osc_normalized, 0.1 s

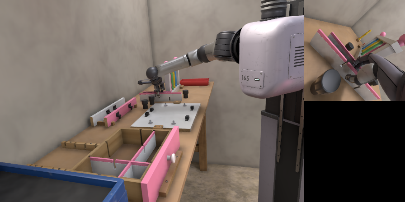R 149 -687 825, -14 -16 -98, -61 -77 21, 19, tips 12 24 105, 20 55 105, 5 55 105, -9 34 55. Base. Camera 609 481 1135, -32 -91 -27, -93 35 -10

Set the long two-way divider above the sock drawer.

[-0.001, 0.001, -0.005, 0.000, 0.000, 0.000, 0.53, 0.000, 0.000, 0.000, 0.000, 0.000, 0.000, 0.000, 0.000, 0.000, 0.000, 0.000, 0.000, 0.000, 0.000, 0.000]
